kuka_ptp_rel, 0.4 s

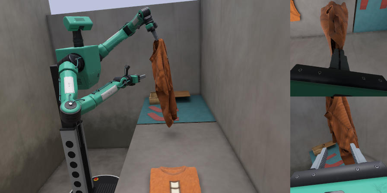R joints 29 56 -44 133 60 -13 1, 503 -89 568, 50 86 0, 86 -50 0, 61. L joints 125 30 -93 90 -79 93 45, 627 124 807, 38 1 -92, 23 97 10, 3. Torso joints 937. Base. Camera 707 -1529 840, -12 95 -28, 99 10 -8

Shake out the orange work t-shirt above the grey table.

R: PTP_REL {A1 10.06, A2 -1.06, A3 -8.56, A4 -4.24, A5 7.85, A6 1.40, A7 -5.21}
L: PTP_REL {A1 -0.09, A2 -0.04, A3 -0.04, A4 -0.17, A5 -0.04, A6 -0.05, A7 -0.14}
L: GRIP(0.0)
